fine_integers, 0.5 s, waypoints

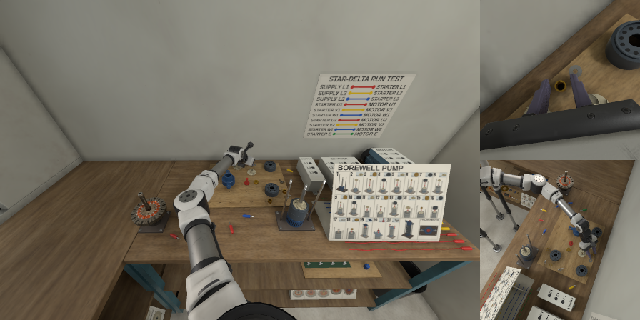R 1016 155 30, 66 -17 -73, -27 -96 -2, 35. Base. Camera 255 21 623, 78 19 -59, 24 -97 0
101605,15477,3003,28197,-3964,11119,3511,0,0,0

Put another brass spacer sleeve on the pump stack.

101533,15471,2720,28198,-3898,11091,811,-3,12,0
